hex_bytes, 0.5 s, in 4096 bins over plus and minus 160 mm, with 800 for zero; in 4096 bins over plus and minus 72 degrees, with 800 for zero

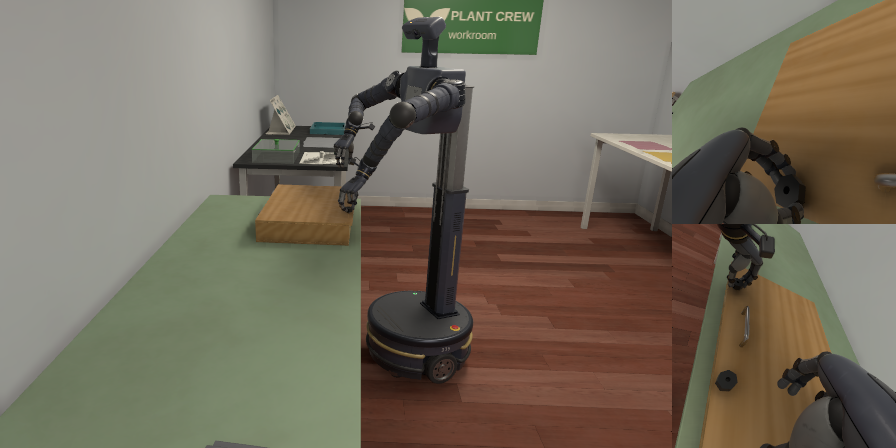R 54 566 2467, 0 100 0, -54 0 -84, 61, tips 15 9 125, 23 85 126, 6 85 125, -10 40 66, -21 39 60. L 62 670 2111, 0 100 -2, 80 1 60, 26, tips 15 -24 124, 24 -65 125, 6 -65 125, -10 -43 56, -22 -42 51. Base. Camera 1588, 1 33 94, 100 -2 0

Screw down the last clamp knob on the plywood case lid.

8008008008008008005B48008008008008008008008008008008008008008008008028008097FE8087FAAE3804938850813769826807767833800800800800800800800800800
